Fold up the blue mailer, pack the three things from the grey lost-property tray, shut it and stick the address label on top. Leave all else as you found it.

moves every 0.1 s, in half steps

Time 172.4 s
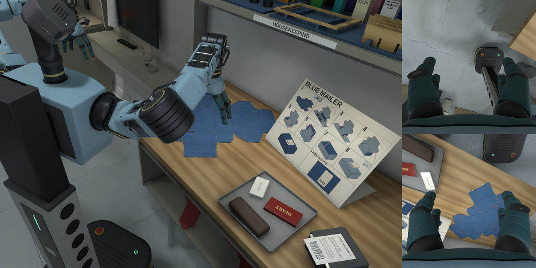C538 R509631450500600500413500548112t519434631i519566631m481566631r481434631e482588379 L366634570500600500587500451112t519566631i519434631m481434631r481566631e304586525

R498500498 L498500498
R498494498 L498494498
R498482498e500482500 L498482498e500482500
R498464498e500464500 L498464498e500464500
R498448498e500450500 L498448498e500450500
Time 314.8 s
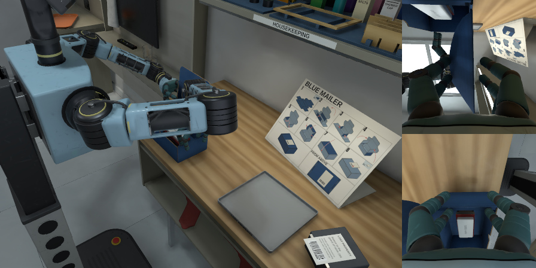C538 R497674466499600501421500439063t518460631i519540631m481539631r481461631e510594394 L484658517561514422579502562049t519526631i519461631m481459631r481527631e383616548

Lt500495500r500495500
Rm500503501 Lt500495500r500495500
Lt500495500r500495500
Rr500498501 Lt500495500r500495500
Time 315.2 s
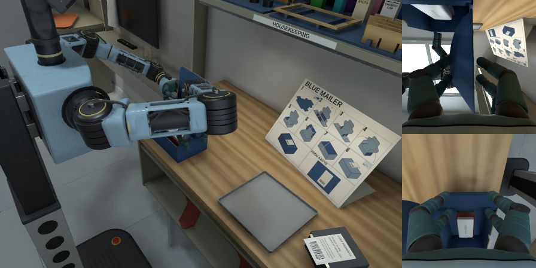C538 R497674466499600501421500439063t518460631i519540631m481539631r481461631e510594394 L484658517561514422579502562043t519520631i519461631m481459631r481521631e383616548

Lt500495500r500495500
Lt500495500r500495500
Lt500495500r500495500
Lt500495500r500495500
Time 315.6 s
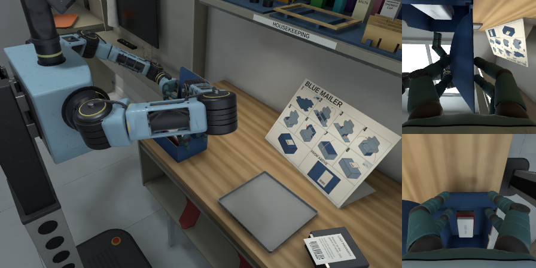C538 R497674466499600501421500439063t518460631i519540631m481539631r481461631e510594394 L484658517561514422579502562037t519514631i519461631m481459631r481516631e383616548

Rm500504501 Lt500495500r500495500
Lr500495500
Lt500500499r500497500
Lt500491495i500517498m500517498r500487494
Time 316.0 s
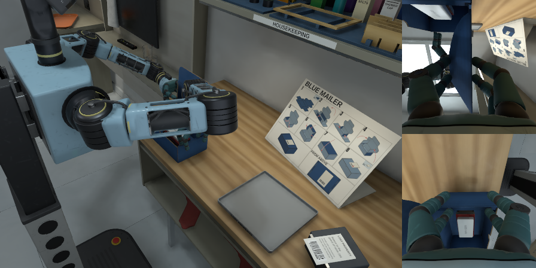C538 R497674466499600501421500439063t518460631i519540631m481539631r481461631e510594394 L484658517561514422579501562034t519511631i519461631m481458631r481512631e383617548

Lt500482490i500533492m500533493r500474485
Rr500497500 Lt500476486i500542485m500543486r500466476
R499502494m500504501 Lt500482489i500530489m500532489r500475482
R502482494503502500500 L497504500t500482491i500523490m500526489r500480487
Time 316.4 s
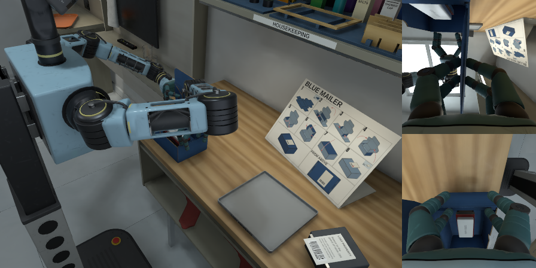C538 R497674466499600501421500439063t518460631i519540631m481540632r481460631e510594394 L485658517561514422579502561003t519500625i519481628m481478629r481497624e383617548

R510464487516508505500r500497501 Lr500480488
R521456476540520513500m500501500r500500501 Lt500483492
R531460463557528521500m500498499r500501500 L497504498i500524489
R537466455566532525500r500502499
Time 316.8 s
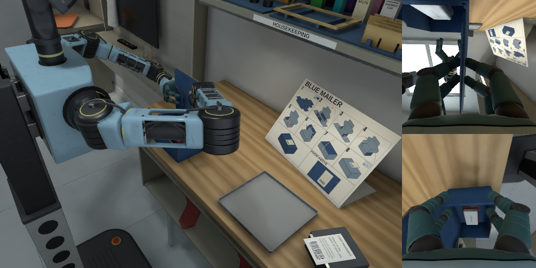C538 R501667462492597525414506449063t518460631i519540631m481541632r481459632e510595378 L485658517561514422579501561002t519498627i519480629m481477629r481496625e383617548

R544470458568532526500m500498499 Lt500484490i500525489m500528488
R551474466566532525500 Lr500482488
R563476477565532524500
R576480490563530520500
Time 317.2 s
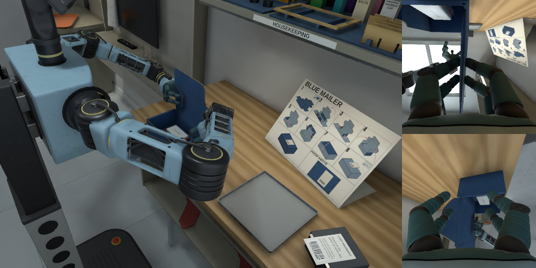C538 R510662458487577562405508469063t518460631i519540631m481540631r481460631e501602353 L485658517561514422579501561002t518498627i519480629m481477629r481496626e383617548

R586482500561530519500
R592484505561530519500
R592486507558528519500 Lt500485490i500526488m500529487r500483488
R592488515555522517500
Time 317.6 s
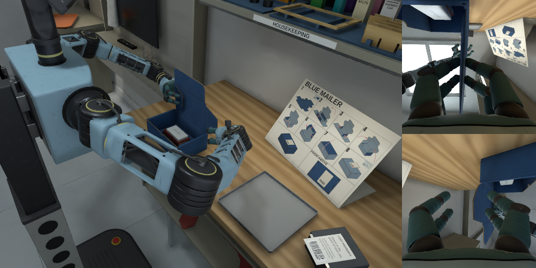C538 R523659459490553584401505486063t518460631i519540631m481540631r481460631e497606347 L485658517561514422579501561002t518498627i519480629m481477629r481496626e383617548

R584490531548508513500
R572494554536488509500
R544496571526472505500 Lr500484489
R506496578518466503500e542534600
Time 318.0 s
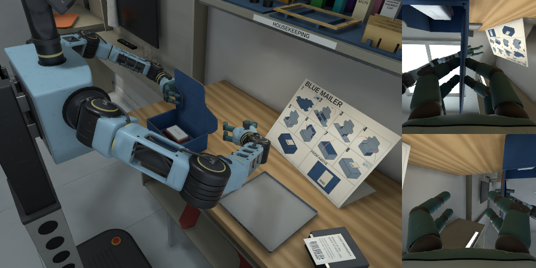C538 R536658467485532593401501484063t518460631i519540631m481540631r481460631e502613357 L485658517561514422579501561002t518498627i519480629m481477629r481496626e383617548

R471498561513468502500e527522573
R447498530509474502500
R433500499506482502500 Li500526487m500529486r500485490
R425500483
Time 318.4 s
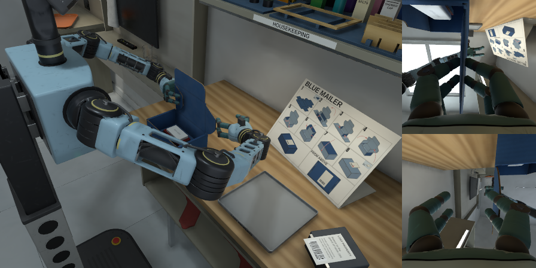C538 R528658473468526591406502467063t518460631i519540631m481539631r481460631e505616365 L485658517561514422579501561002t518498627i519480629m481477629r481496626e383617548

R420500482500500500500
R417500490497512498500
R418498506494520498500
R420498522493522500500m500502500 Lt500485491r500486491
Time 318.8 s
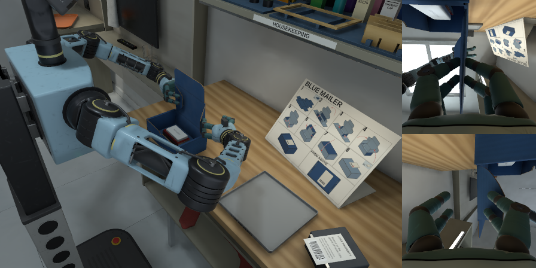C538 R515658472475528593403502474063t518460631i519540631m481536631r481460631e501614356 L485658517561514422579501561002t518498627i519480629m481477629r481496626e383617548

R433498542497508500500m500504500
R448498559506484502500m500506500
R466500567512462504500
R482502569516450505500m500506501
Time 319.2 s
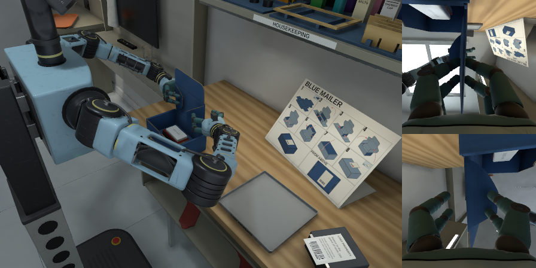C538 R506658482465524591407501464064t518460631i519540631m481541631r481460631e503616361 L485658517561514422579501561002t518498627i519480629m481477629r481496626e384617548

R487502563517448508500
R486502555516452509500
R485500539512462507500e510520593
R489500522m500498500
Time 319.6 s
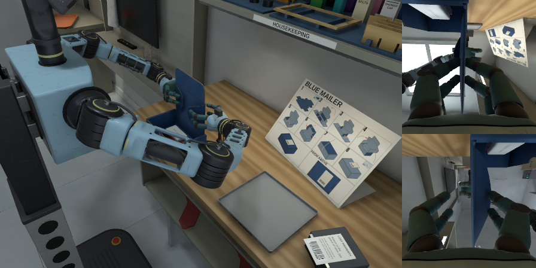C538 R504658490441514579420501440064t518460631i519540631m481544631r481460631e507623380 L485658517561514422579502561002t518498627i519480629m481477629r481497626e383617548

Rm500497500
Rm500496500 Lt501486491i500527487m500529486r500486492
Rm500496500
Rm500495500
hold
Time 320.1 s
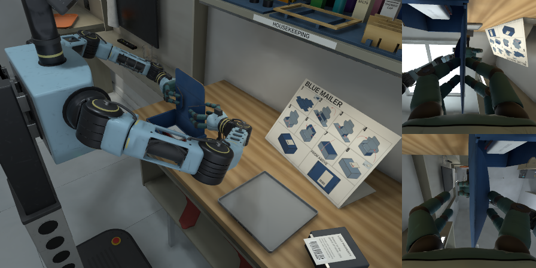C538 R504658491439514578421502439064t518460631i519540631m481543631r481460631e507623382 L485658517561514422579501561002t519499628i519480629m481478629r481497627e383617548

Rm500495500
R499500502m500495500
Rm500495500
Rm500495500
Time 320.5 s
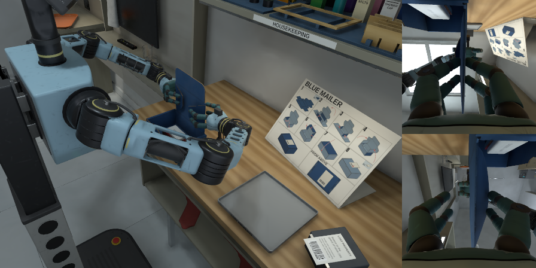C538 R503658491439514578421502439064t518460631i519540631m481541631r481460631e507623382 L485658517561514422579501562002t519499628i519480629m481478629r481497627e383617548

Rm500495500
hold
hold
hold
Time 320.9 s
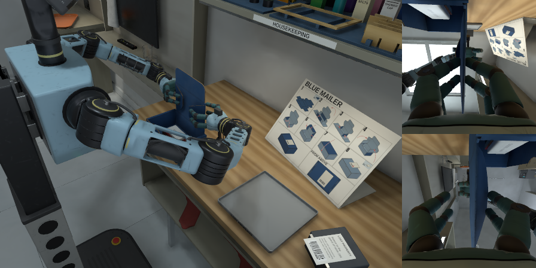C538 R503658491440514578421502439064t518460631i519540631m481540631r481460631e507623382 L485658517561513422579501562002t519499628i519480629m481478629r481497627e383617548

R488500493505502494500t500506501i500495501m500499500r500505501 L495502496502500497500t500487492i500525487m500527486r500488493
R476500485511504486500m500500499 L492500494505500494500t500488493i500524488m500526487r500489494
R473500482513500480500i500495500m500501500r500505500 L487500490511500488500t500489494i500523489m500525488r500490495
R476498485515492476500t500505500i500499500r500505500 L482502487515500484500i500522490m500523489
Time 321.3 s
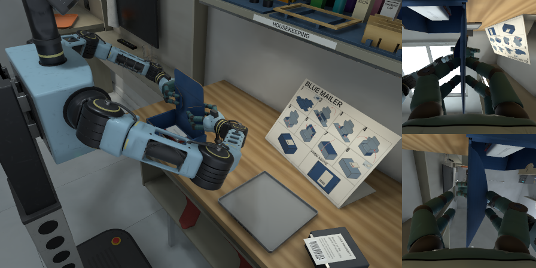C538 R501658489442514580421510440055t518465631i519537631m481540631r481464631e506623378 L484658517561513422579497561003t519499628i519480629m481479629r481498628e382617548

R481498488515484476500t500505500i500501500r500505500 L481502485516500479500
R483498489514482475500t500505500i500501500r500505500 L481504485517500478500t500489494i500521490m500521490
R483500489512482474500t500505500r500505500 L481506485518500476500
R483500489513482472500t500506500r500505500 L479508484518500476500
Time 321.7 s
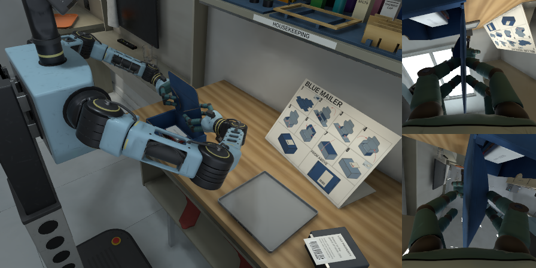C538 R498658487436517575429526434051t518471631i519538631m481540631r481469631e507623378 L481658515563513424577481561003t519499628i519481629m481480628r481499628e378618549

R484500488513482472500t500506500i500500499r500505500 L481508483518500476500
R484502488512482474500t500506500i500500499r500506500 L482510484518500476500
R484502488511482473500t500506500i500499500r500506500 L482512484518500476500i500519491m500519492r500488493
R484502488509482472500t500506500i500499501r500506500 L481512485518500476500
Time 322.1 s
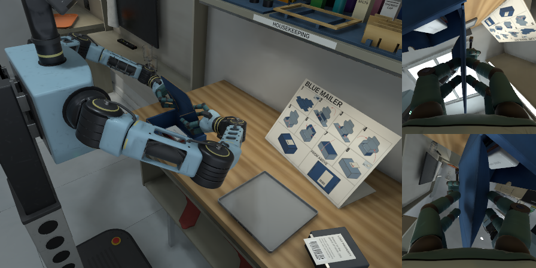C538 R495659485431523569444544430044t518479631i519539631m481541631r481476631e507622379 L478659513565511425572461557003t519500629i519481628m481480628r481500629e374619549

R484502488509484472500t500506500r500506500 L482514484518502476500
R484504491509484472500t500506500r500506500 L484516485518502476500e487508498
R484506491509484472500t500506500i500500499r500506500 L484516485518500476500
R486506489507484470500t500506500r500506500 L484518485518500476500
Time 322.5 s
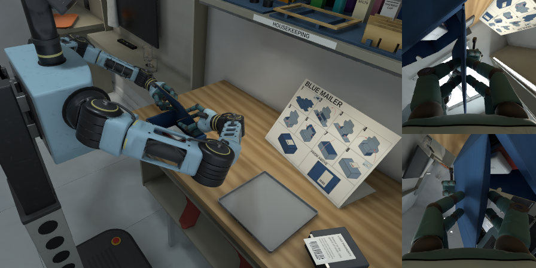C538 R492660483430532564460556427037t518486631i519540631m481541631r481483631e507620379 L475660511567510426566445552003t519500629i519481628m481480628r481500629e371621548

R484506488507486470500t500506500i500501500r500506500 L485520486517500478500
R486508489506486472500t500506500r500506500 L487518488517500478500
R489506492505490481500t500506500r500506500 L492516491
Rt500502499i500499500r500502499 L496512495506500492500
